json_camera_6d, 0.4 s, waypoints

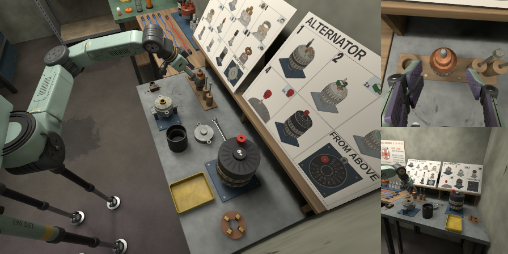R 11 -232 847, 55 25 80, 42 74 -53, 66. Base. Camera 679, -4 -57 -82
{"arm": {"position": [0.011, -0.232, 0.847], "rotation": [0.719, -0.628, -0.298, 0.425, 0.737, -0.527], "gripper": 0.066}, "base": [0.000, 0.000, 0.000]}

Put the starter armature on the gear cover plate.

{"arm": {"position": [0.041, -0.222, 0.888], "rotation": [0.710, -0.640, -0.292, 0.442, 0.729, -0.522], "gripper": 0.066}, "base": [0.000, 0.000, 0.000]}
